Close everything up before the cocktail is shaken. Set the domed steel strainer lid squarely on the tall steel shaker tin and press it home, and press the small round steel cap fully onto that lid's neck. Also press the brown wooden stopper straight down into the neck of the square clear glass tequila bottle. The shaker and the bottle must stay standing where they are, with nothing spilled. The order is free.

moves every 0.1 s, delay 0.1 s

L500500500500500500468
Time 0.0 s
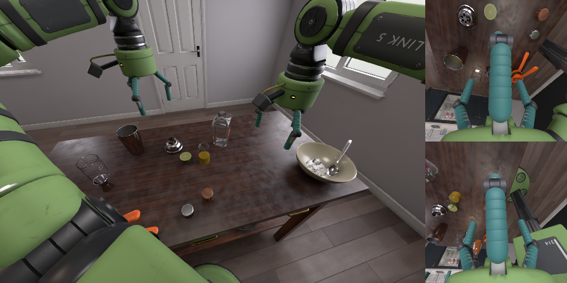C543 R545563324500600500586500449102e579519264 L454555348500600500586500449102e407515299

L500505502502501502500
L500512506504503504500
L501523511507506508500
L501531515510508511500
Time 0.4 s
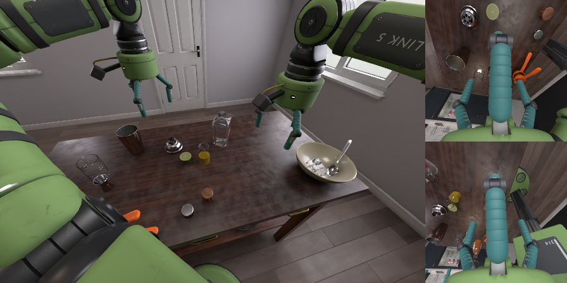C543 R545563324500600500586500449102e579519264 L454557350497600503585504447102e407516299

L501537517512509513500
L501538518513510513500
L501539518513510513500
L501538519513510513500
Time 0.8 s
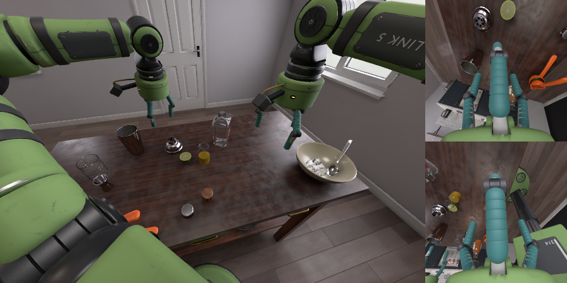C543 R545563324500600500586500449102e579519264 L454571356482597519576526440070e409516301

L501539520513510513500
L500540522513510513500
L499543525513510513500
L497545529513510513500
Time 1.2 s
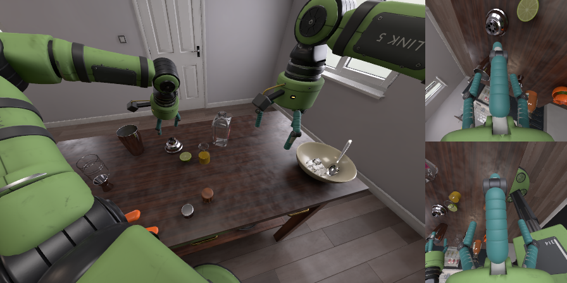C543 R545563324500600500586500449102e579519264 L454585363469588537562548437070e413516306

L495546533513509512500
L493546535512508511500
L492540533509507509500
L493531527507505507500
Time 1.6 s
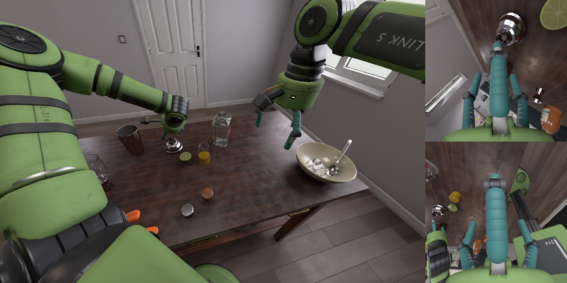C543 R545563324500600500586500449102e579519264 L452602375462576553546565440070e422519316

L495518518505503504500
L497508508
hold
L499500500
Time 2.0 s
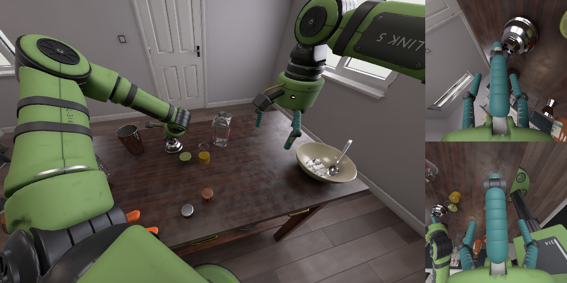C543 R545563324500600500586500449102e579519264 L451609381460571558540571442070e427523321

hold
hold
hold
L498510505
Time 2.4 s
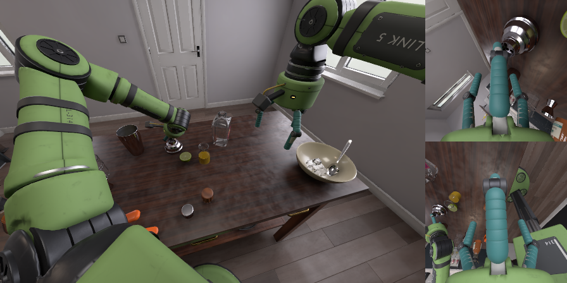C543 R545563324500600500586500449102e579519264 L451609381460571558540571442070e427523321

L496519509
L494527511
L494527512
L494525510
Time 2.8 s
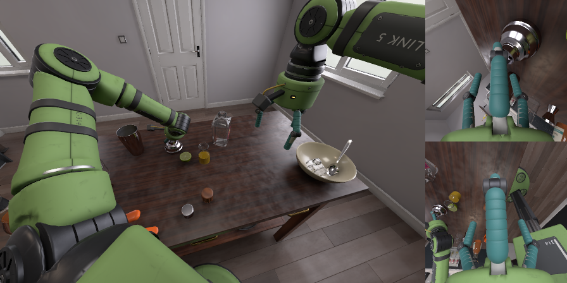C543 R545563324500600500586500449102e579519264 L449617385460571558540571442070e429528324

L495520507
L497513503
hold
hold
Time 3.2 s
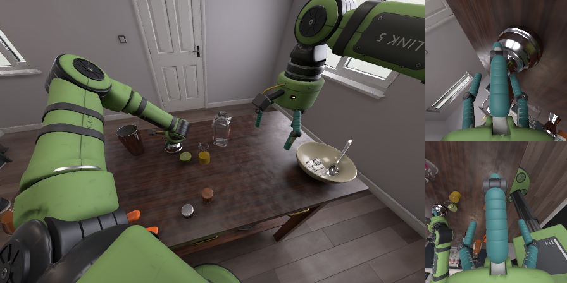C543 R545563324500600500586500449102e579519264 L447623386460571558540571442070e430531326

hold
L500500500500500500460
L500500500500499500460
L500500500500498500460
L500500500500498500460
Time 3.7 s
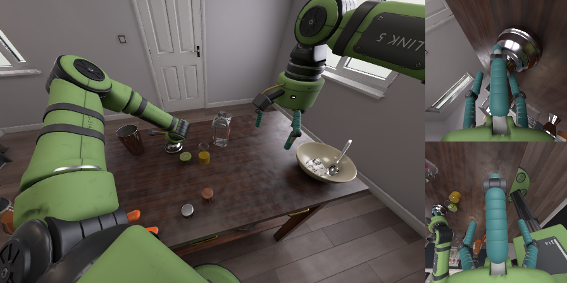C543 R545563324500600500586500449102e579519264 L447623387460571558540571442053e430532326

L500501501500499500460
L500499501500499500460
L499489501500499500460
L498475501
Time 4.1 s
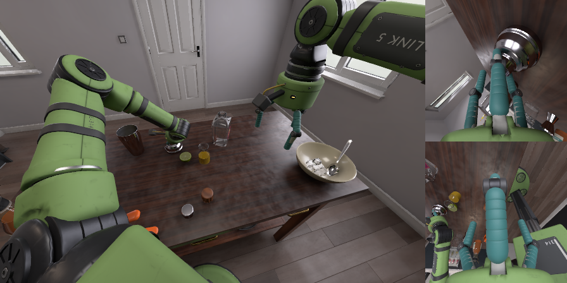C543 R545563324500600500586500449102e579519264 L447622387459571558541571443047e431532327

L498457500500499500500
L497446499500498500500
L497439500500497500500
L495438501
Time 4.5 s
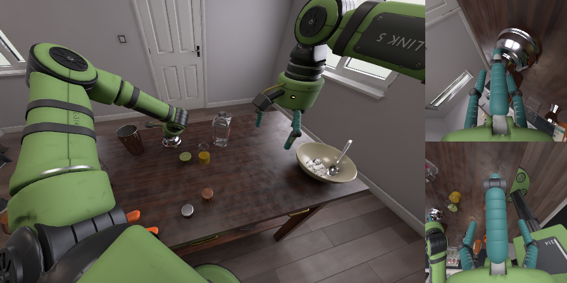C543 R545563324500600500586500449102e579519264 L447607387458571557543571444047e425523320

L492439501500497501500
L487442502500497501500
L473452504500495500500
L458464506500493500500
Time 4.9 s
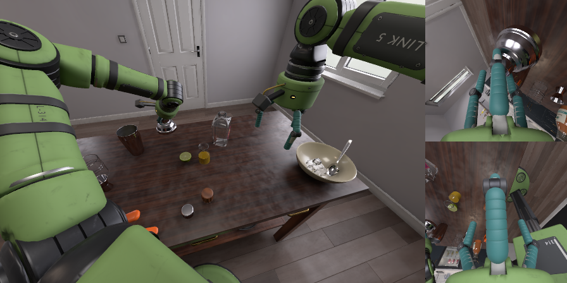C543 R545563324500600500586500449102e579519264 L444587387456571555544571445047e421517313

L445481508500492500500
L440494509500492500500
L439503509500492501500
L442506509500493501500
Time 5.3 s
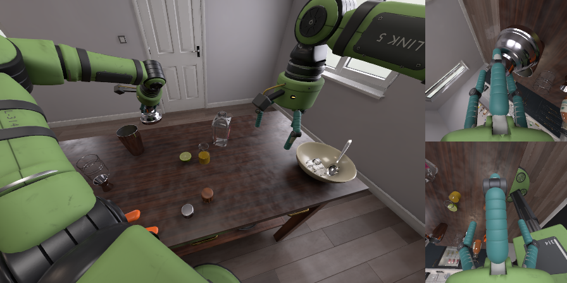C543 R545563324500600500586500449102e579519264 L426578390452571551549570449047e412518307

L452506507500494501500
L465506505e491508496
L480503502501498501500
L492501501
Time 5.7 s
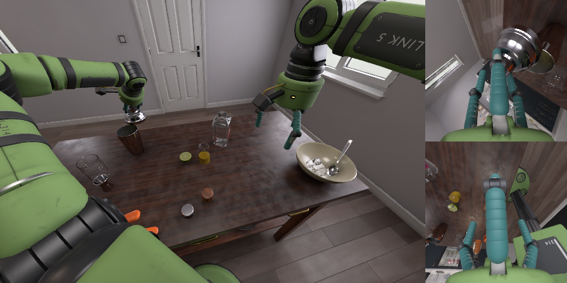C543 R545563324500600500586500449102e579519264 L408580392448571547553570452047e406524305

hold
hold
hold
hold
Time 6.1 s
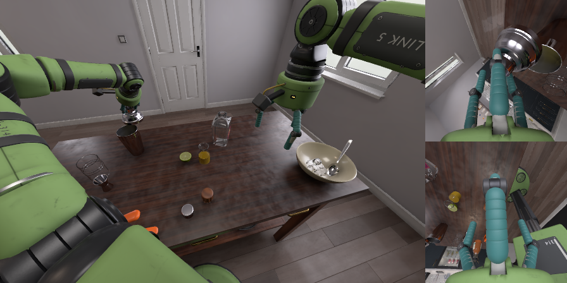C543 R545563324500600500586500449102e579519264 L406580392447571547553571453047e406524304

hold
hold
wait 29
L496500490502500498500
L491500479503500496500
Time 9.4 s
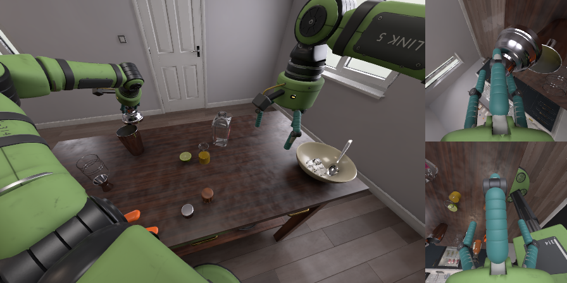C543 R545563324500600500586500449102e579519264 L406580392447571547553571453047e406524304

L487501467505500495500
L484502461506500494500
L487507466505499495500
L491510476503499496500
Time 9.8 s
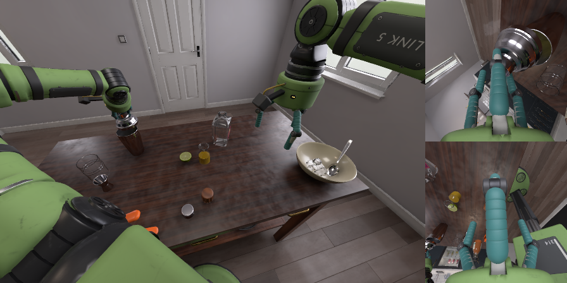C543 R545563324500600500586500449102e579519264 L401581381452570553557571458047e398524293

L496514489501499498500
L498513497
L500509501
L501504502
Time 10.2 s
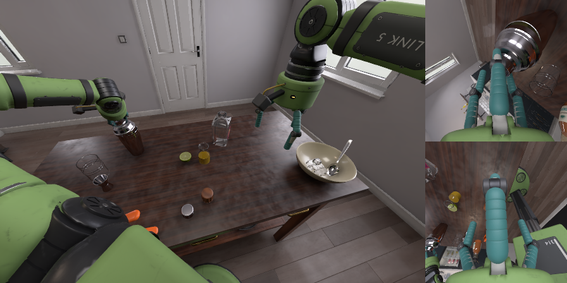C543 R545563324500600500586500449102e579519264 L399586376454571553559570460047e396523287

L503501502499500501500
L504500503
L504501504496500503500
L504502505494500505500
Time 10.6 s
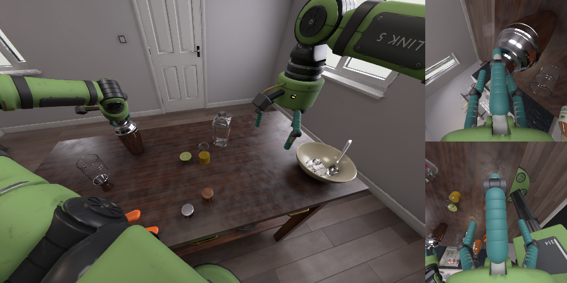C543 R545563324500600500586500449102e579519264 L400586378453571553559570459047e396524289

L504503505493500506500
L504502504494500506500
L502502501496501504500
L501502499
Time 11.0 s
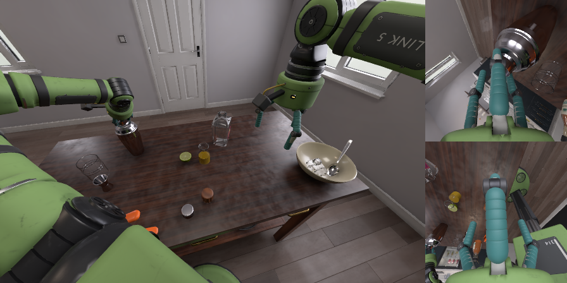C543 R545563324500600500586500449102e579519264 L402587379447571547553570453047e398526294

hold
hold
hold
L500500500
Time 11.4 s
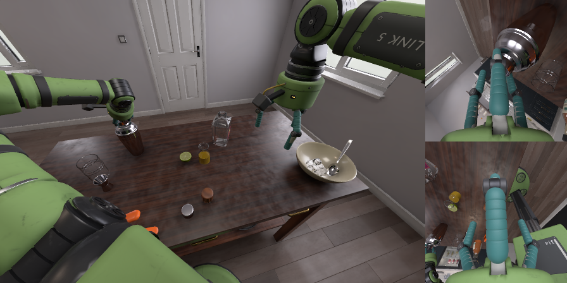C543 R545563324500600500586500449102e579519264 L402588379447571547552570452047e398526295

hold
hold
hold
hold
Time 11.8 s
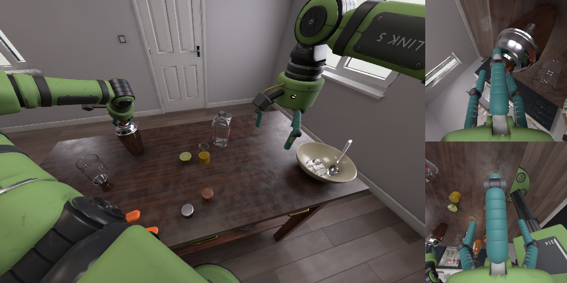C543 R545563324500600500586500449102e579519264 L402588379447571547552570452047e398526295

hold
hold
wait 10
L500500500
L500503500
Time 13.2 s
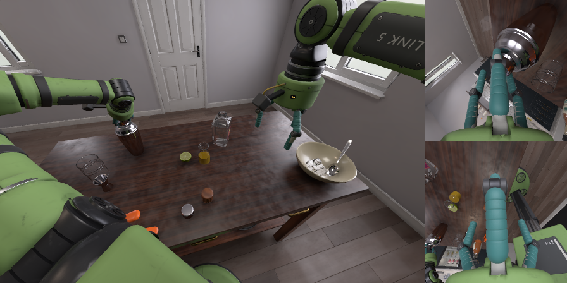C543 R545563324500600500586500449102e579519264 L402588379447571547552570452047e398526295

L500506500
hold
hold
L500503499
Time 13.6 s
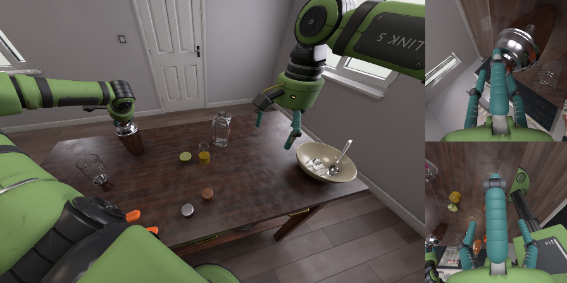C543 R545563324500600500586500449102e579519264 L401589379447571547553571453047e398527295

hold
hold
hold
hold
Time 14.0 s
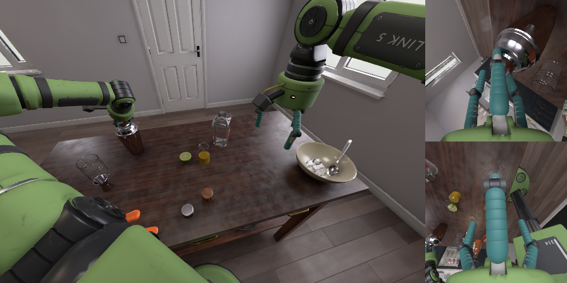C543 R545563324500600500586500449102e579519264 L401589379447571547553571453047e397527295

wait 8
L500504500
L500507500
L500511500
L500515500
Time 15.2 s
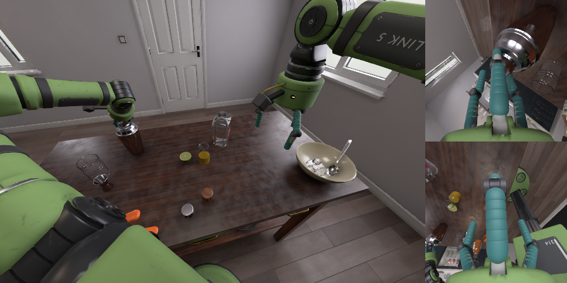C543 R545563324500600500586500449102e579519264 L401589379447570547552571453047e397527296

L500519500
L500523500
L500526500e501506506
L500527500
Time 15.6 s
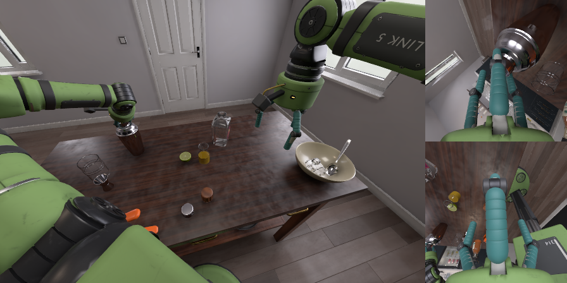C542 R545563324500600500586500449102e578519265 L401589380446568549551573455047e397528297

hold
hold
L500526500495500497500
hold
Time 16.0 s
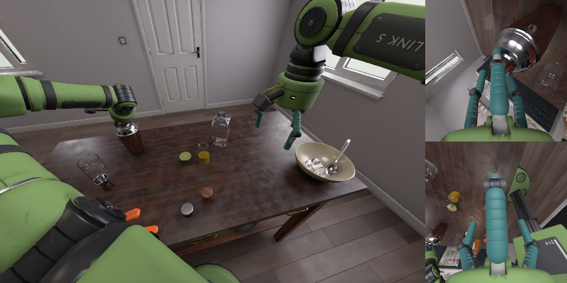C542 R545563324500600501586501449102e578519266 L401589381445568549551574455047e397527298

hold
hold
hold
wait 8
L501519499
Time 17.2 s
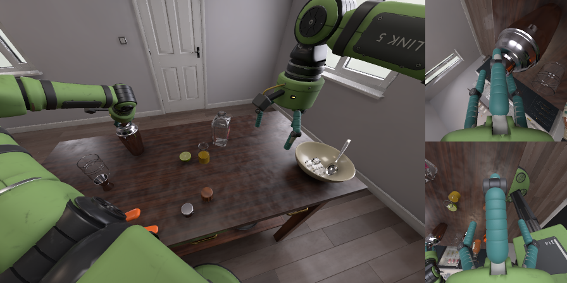C542 R545563324500600501586501449102e578519266 L401589381445568549551574455047e397527298

L500512499
L500505500
L500499500
L501498499
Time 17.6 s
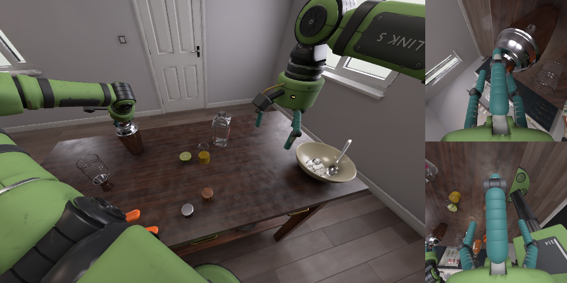C543 R545563324500600500586500449102e579519264 L401589379446570547552572453047e398526296

hold
hold
hold
L500498500
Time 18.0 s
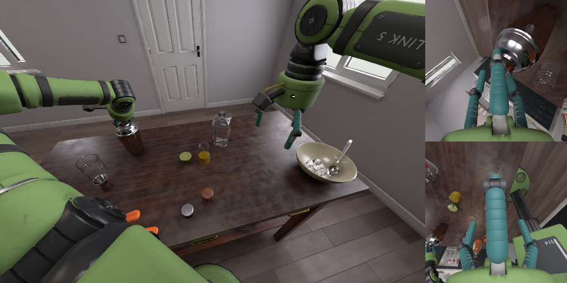C543 R545562324500600500586500449102e579518264 L402589379447571546553570452047e398526295

hold
hold
hold
hold
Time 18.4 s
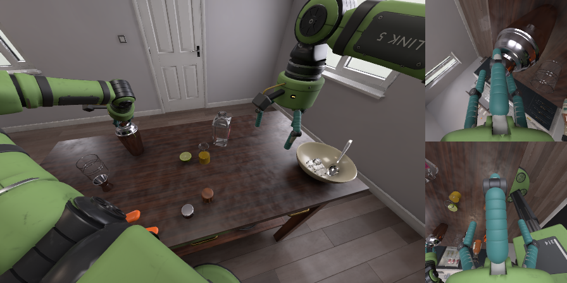C543 R545563324500600500586500449102e579518264 L402589379447571546553570452047e398526295

hold
hold
hold
hold
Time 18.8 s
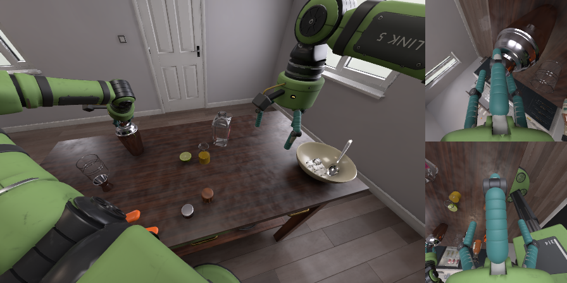C543 R545563324500600500586500449102e579518264 L402589379447571546553570452047e398526295

hold
hold
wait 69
L500500499500500500527
hold
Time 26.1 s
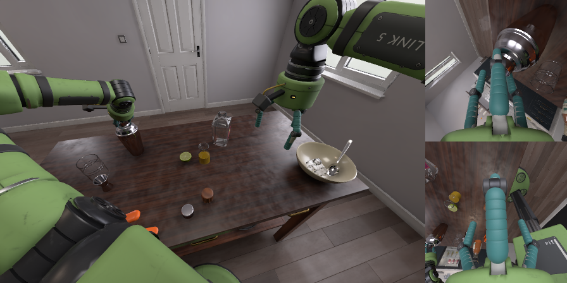C543 R545563324500600500586500449102e579519264 L402589379447571546553570452047e398526295

L501501499
L501499499
L504490497
L508477494
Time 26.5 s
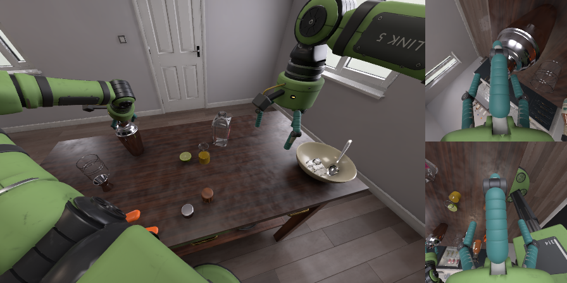C543 R545563324500600500586500449102e579519264 L402589379447571546553570452074e398526295

L515463488499498498500
L520459482497496496500
L524473479495492493500
L525494480492488490500
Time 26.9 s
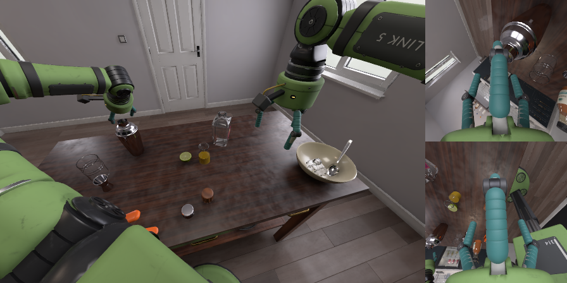C543 R545563324500600500586500449102e579519264 L406578375448573544555569453074e399521292

L525510481490486488500
L525516483489485486500e508502515
L525516482490485486500
L525515481490485486500
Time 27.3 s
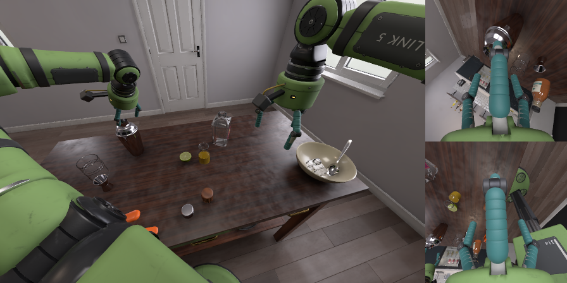C543 R545563324500600500586500449102e579519264 L415578368453584528571555456074e402520296

L526514480490485487500
L526515480490485487500
L526515481490485487500
L525515482490485486500
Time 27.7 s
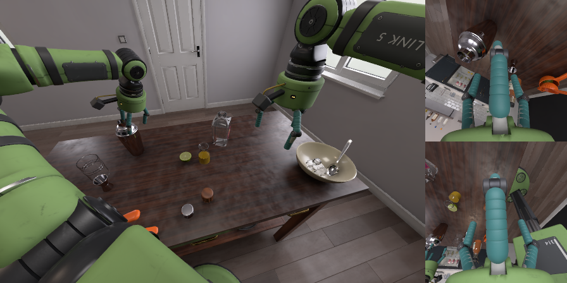C543 R545563324500600500586500449102e579519264 L425583361464593509587537466074e404522300

L525514482491485486500
L526514481491485486500
L526514481490486487500
L526514482490486487500
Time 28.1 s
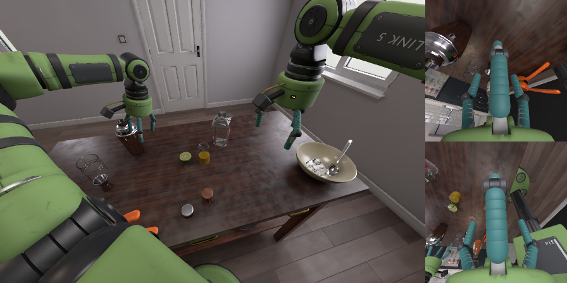C543 R545563324500600500586500449102e579519264 L434588354481598492596517480074e404525303

L526514482490485487500
L526513482490485486500
L526513482490485486500
L526513482490485486500
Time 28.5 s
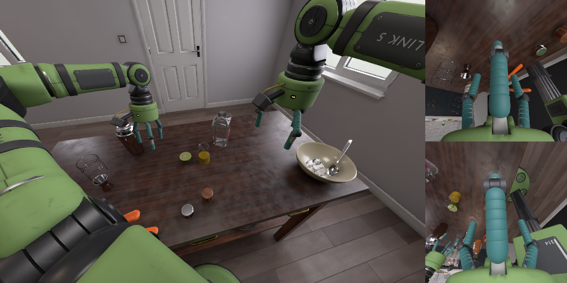C543 R545563324500600500586500449102e579519264 L444593347500598478600500498074e402530304

L527513482491485487500e491519498
L528513482491486487500e490521497
L530513480490486487500e490521496
L532514478490486486500e491518495
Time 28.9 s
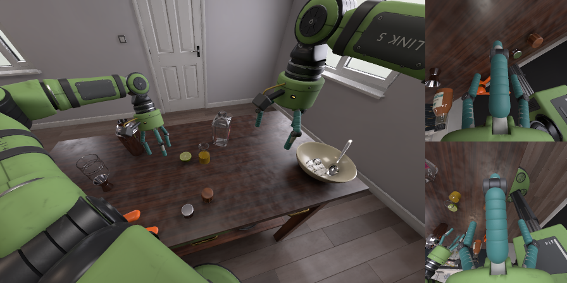C543 R545563324500600500586500449102e579519264 L454598341521593469597484517074e399537304

L536516476490485486500
L541517474491485486500
L546518471490485487500
L550519469491486487500
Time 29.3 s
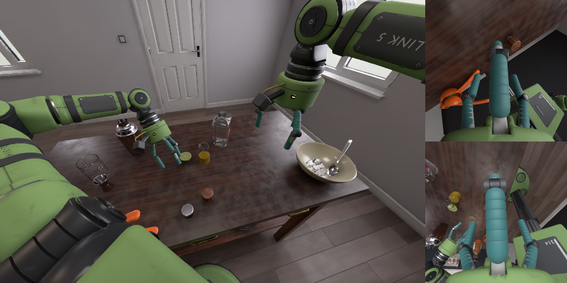C543 R545563324500600500586500449102e579519264 L467604332543583464588471538074e396543302

L551519468491486488500
L550518469492487488500
L541515475493489490500
L531511481495492492500
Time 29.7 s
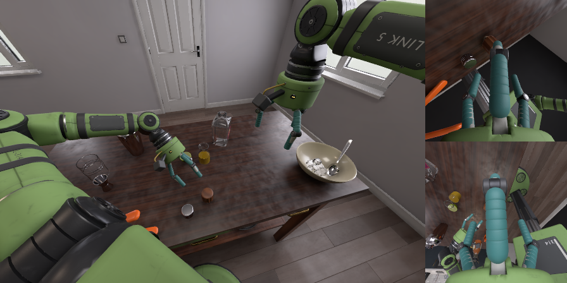C543 R545563324500600500586500449102e579519264 L485611320561570464575464556074e395549303

L518507490
L508503495499498498500
hold
hold
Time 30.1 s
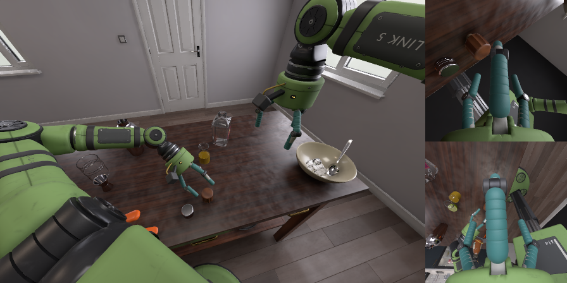C543 R545563324500600500586500449102e579519264 L494614315569564466568462563074e396555304

hold
L503508499
L506516497
L509523495
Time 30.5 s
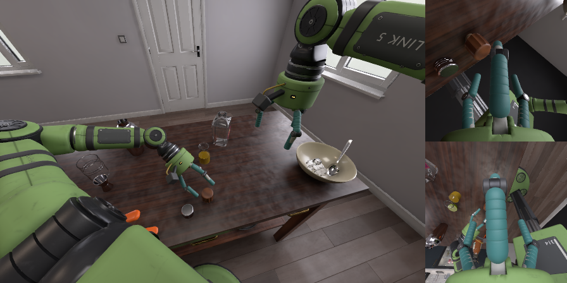C543 R545563324500600500586500449102e579519264 L494614315569564466567462563074e396556304

L510524495
L509523495
L508520496
L505513497
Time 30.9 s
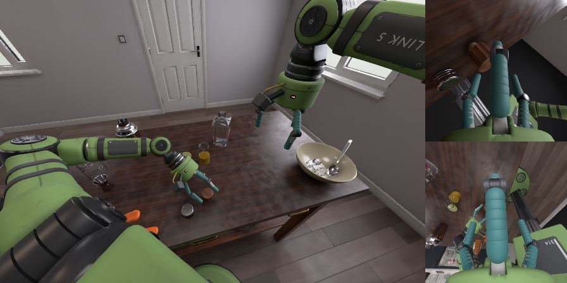C543 R545563324500600500586500449102e579519264 L497623313569564465567462563074e397567305

hold
hold
hold
L500500500500499500460
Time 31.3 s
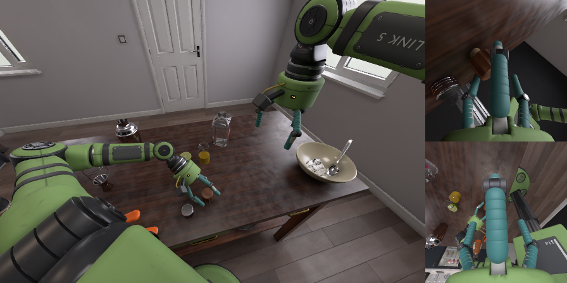C543 R545563324500600500586500449102e579519264 L499626313569564466567462563074e398571305

L500500501500499500460
L500500500500499500460
L500500500500499500460
L500500500500499500490
